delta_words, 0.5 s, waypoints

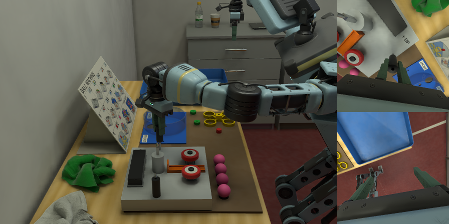R 324 434 1832, 0 100 0, 16 0 99, 110. L -50 593 1116, 1 100 0, -59 1 81, 23. Base. Camera 728, -1 42 91, 100 3 0

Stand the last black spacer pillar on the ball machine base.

R right 0 L down 37 ccw 1 open 10 B500500500
